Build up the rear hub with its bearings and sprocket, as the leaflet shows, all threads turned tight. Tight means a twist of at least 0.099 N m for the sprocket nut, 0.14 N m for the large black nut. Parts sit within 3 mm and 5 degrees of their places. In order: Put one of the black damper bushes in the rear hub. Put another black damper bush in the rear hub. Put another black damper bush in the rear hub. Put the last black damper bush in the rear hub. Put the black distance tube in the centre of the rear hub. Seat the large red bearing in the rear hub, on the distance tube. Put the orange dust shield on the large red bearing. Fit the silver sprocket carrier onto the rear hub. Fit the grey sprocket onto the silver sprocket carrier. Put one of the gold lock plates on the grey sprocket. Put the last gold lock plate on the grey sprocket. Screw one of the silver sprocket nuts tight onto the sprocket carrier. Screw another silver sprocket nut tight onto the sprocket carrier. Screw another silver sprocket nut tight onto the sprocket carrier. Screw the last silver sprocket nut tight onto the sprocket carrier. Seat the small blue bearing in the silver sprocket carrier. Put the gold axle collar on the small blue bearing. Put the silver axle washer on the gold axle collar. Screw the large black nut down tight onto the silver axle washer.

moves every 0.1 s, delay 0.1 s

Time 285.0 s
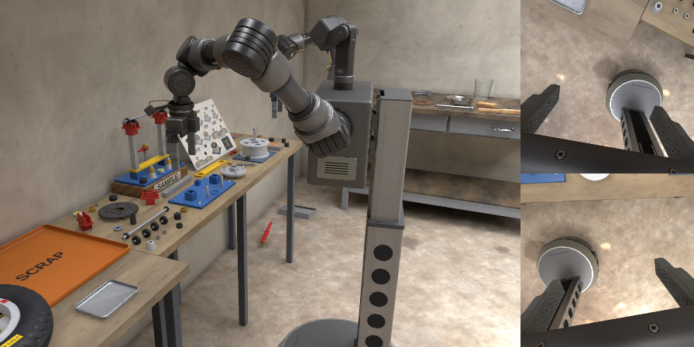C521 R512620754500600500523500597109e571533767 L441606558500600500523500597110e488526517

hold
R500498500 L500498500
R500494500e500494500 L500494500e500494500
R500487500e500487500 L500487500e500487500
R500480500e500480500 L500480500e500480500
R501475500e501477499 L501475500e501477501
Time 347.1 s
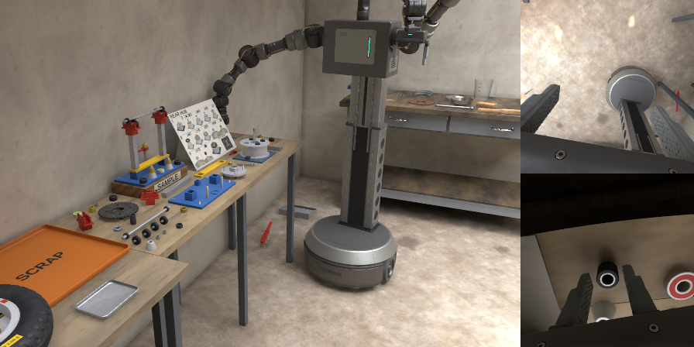C521 R437692911500600500531500595037e478578927 L646564744500600500417500555110e701485774

R500499500500500500463
hold
hold
hold
hold
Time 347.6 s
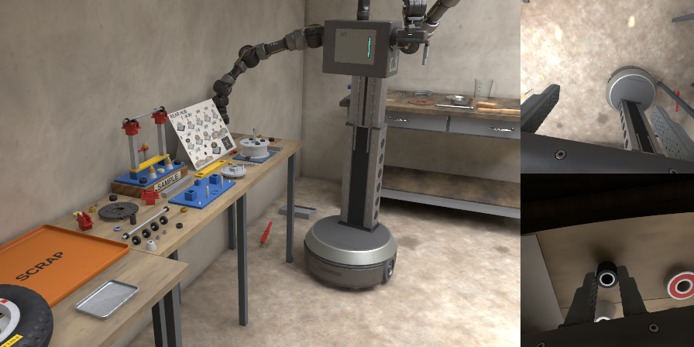C521 R437692911500600500531500595024e478578927 L646564744500600500417500555110e701485774

hold
R500486500
R500471500
R500454500
R502445500
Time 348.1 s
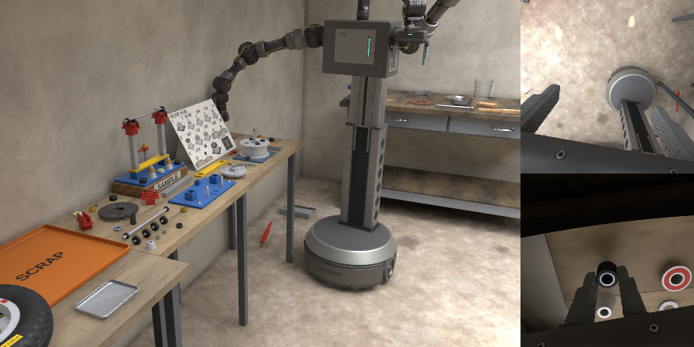C521 R436685911500600500531500595024e477574930 L646564744500600500417500555110e701485774

R508441497
R516446493500499500500
R530464482500494500500e502478518
R539482472500489499500
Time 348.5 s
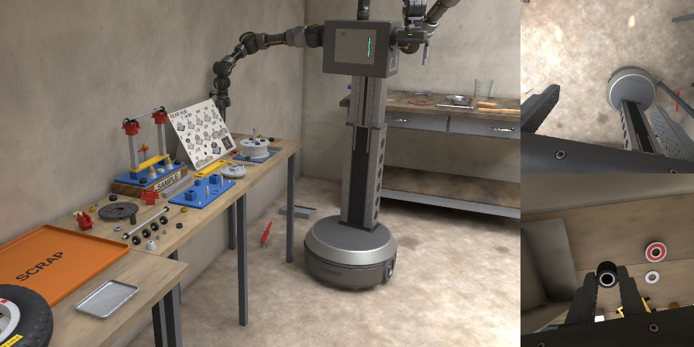C521 R440664909499600500530500595024e478561942 L646564744500600500417500555110e701485774

R541495459500485499500
R536500452500483499500
R529501446500482500500
R526501444500482500500
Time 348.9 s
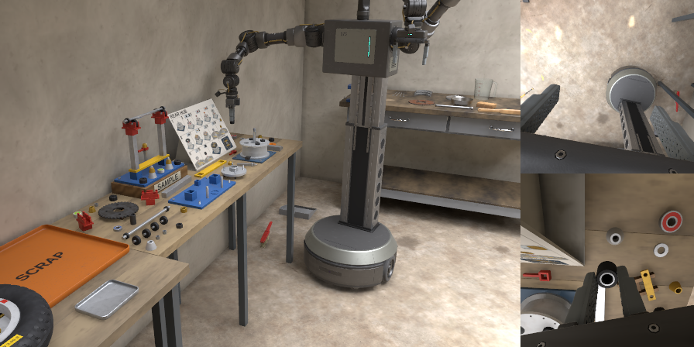C521 R455662893500600500511500599024e477558941 L646564744500600500417500555110e701485774

R523501442500480500500
R522501443500477499500e492506451
R521501443500475499500
R520501443500475500500
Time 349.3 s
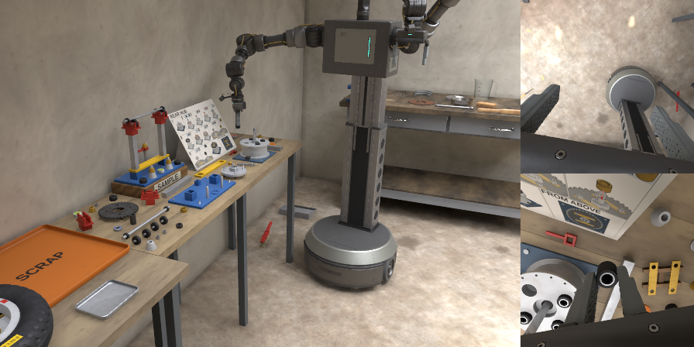C521 R463662871500600500482500598024e474562925 L646564744500600500417500555110e701485774

R520501443500476500500
R520502443500476500500
R519507446500476500500
R517513451500478501500
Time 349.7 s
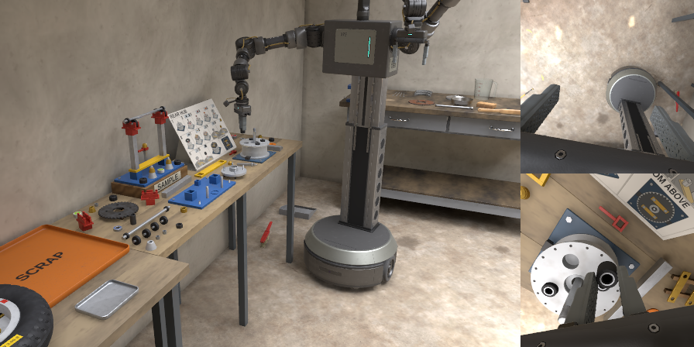C521 R471663849500600500451500587024e473564905 L646564744500600500417500555110e701485774

R511521467499486501500
R505524485499494500500
R501518499
hold
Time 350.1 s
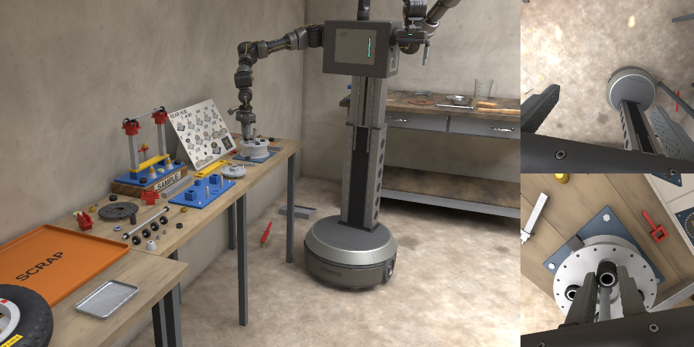C521 R474671837500600500437500578024e476570890 L646565744500600500417500555110e701485774

hold
R500499500
hold
hold
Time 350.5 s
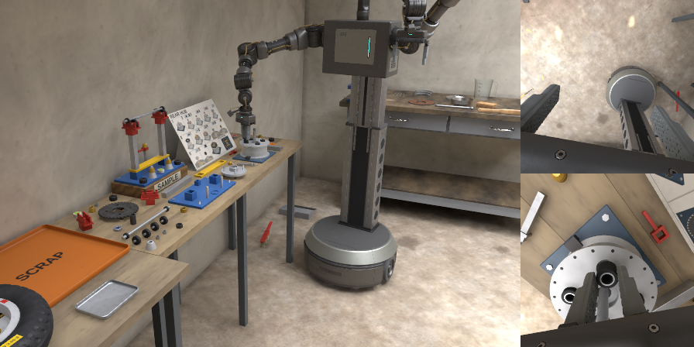C521 R474672838500600499437501578024e476571890 L646564744500600500417500555110e701485774

hold
R500500500
hold
hold
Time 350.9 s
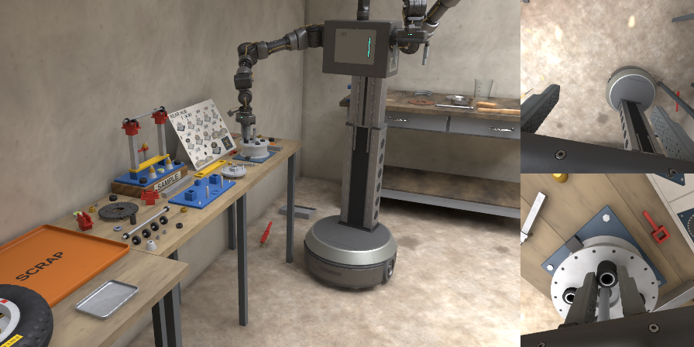C521 R474672837500600500437501578024e477571890 L646564744500600500417500555110e701485774

hold
R500501500501500501500
R500502500
R500506500
R500509501e502503496
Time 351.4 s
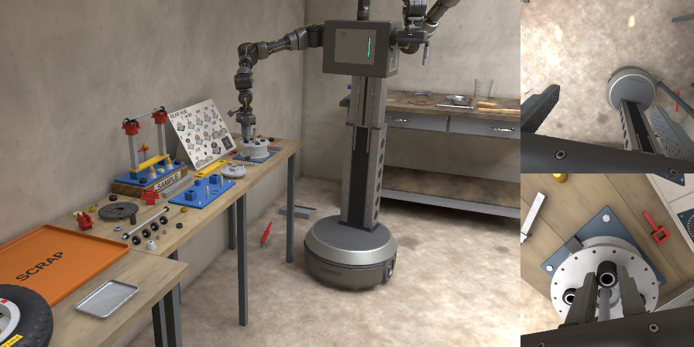C521 R474672837499600500437499578024e477571889 L646564744500600500417500555110e701485774

R500512501e502504496
R500512500
R500508500
hold
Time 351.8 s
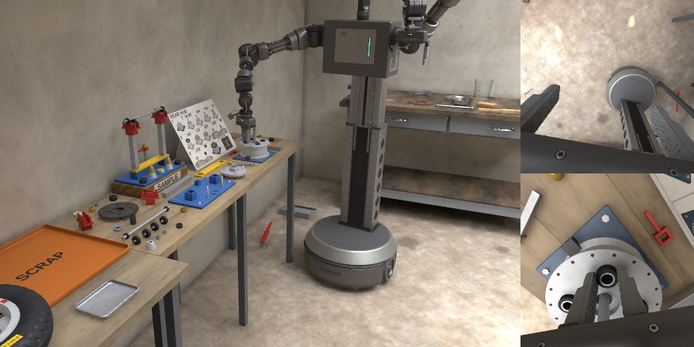C521 R474676838500600500437499578024e478573888 L646565744500600500417500555110e701485774

hold
R500501500500500500510
R500501500500500500508
hold
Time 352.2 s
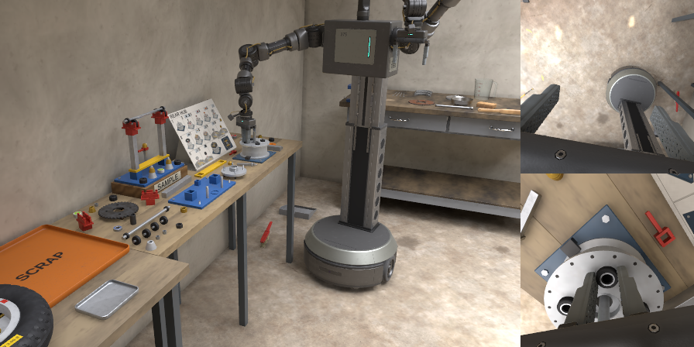C521 R474677838499600500437499578024e478573888 L646564744500600500417500555110e701485774

hold
R500498500
R500488501
R499476503500501500500
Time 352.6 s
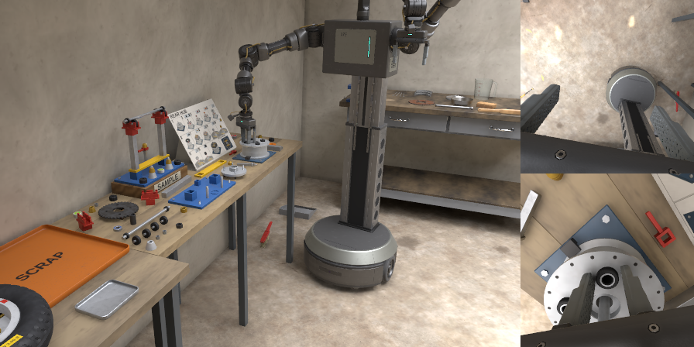C521 R474677837499600500437499578032e478573888 L646564744500600500417500555110e701485774

R492471513500504500500
R485473524500508500500
R482482528500510500500
R485491524500508499500
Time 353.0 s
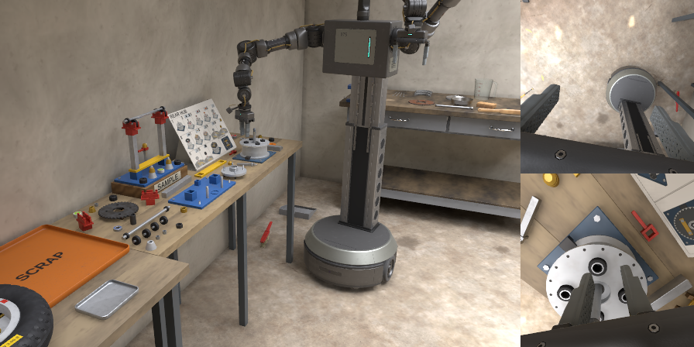C521 R472667842499600500441499581032e475568894 L646565744500600500417500555110e701485774

R491498515500505499500
hold
hold
hold
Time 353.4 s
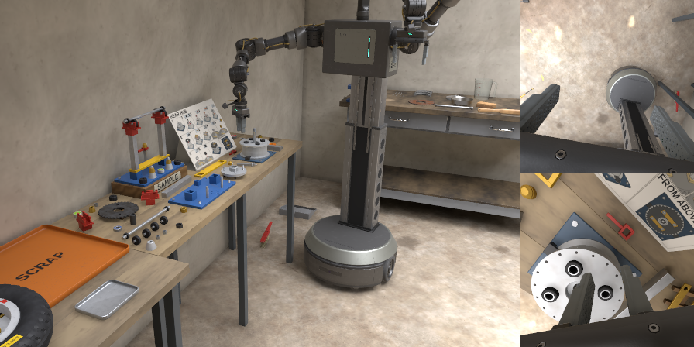C521 R468665849500600500448500585032e474566901 L646564744500600500417500555110e701485774

hold
B500500505
B500500519
L501500500 B500500538
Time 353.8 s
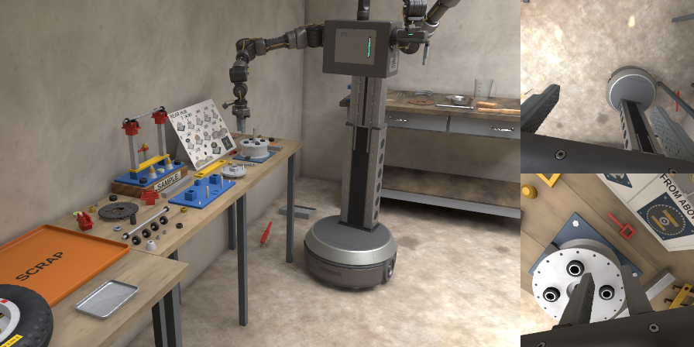C521 R468665848500600500448500585032e474566901 L647564744500600500416500555110e702485774

R502499498 B500500552
R503499497 B500500555
B500500549
L501500501 B500500532
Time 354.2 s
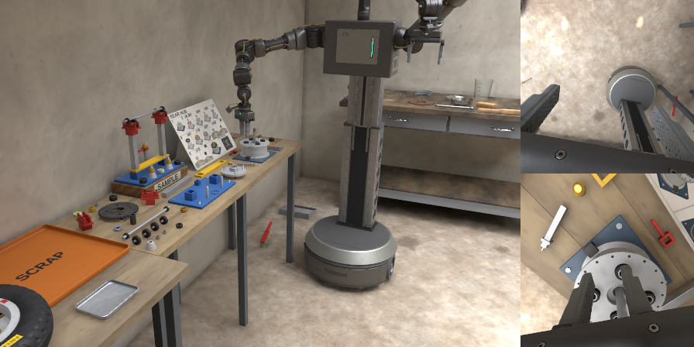C521 R475665827500600500437500578032e474566880 L666564747500600500410500543110e716485784

hold
R496501504500500500500 L494498502 B503500500
B509500497
B515500498
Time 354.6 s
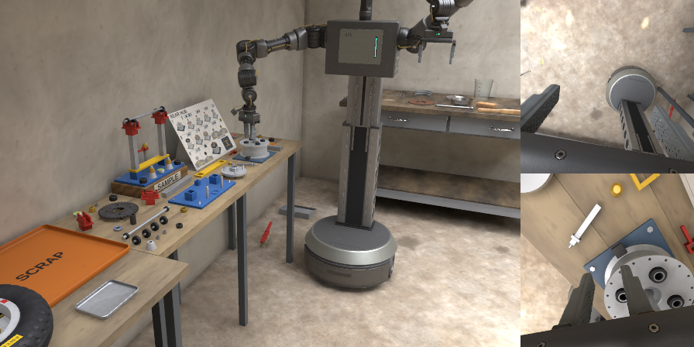C521 R479665818500600500432500574032e474566870 L674564750500600500408500538110e722485789

B521500499
B526500498
B532500498
B536500497
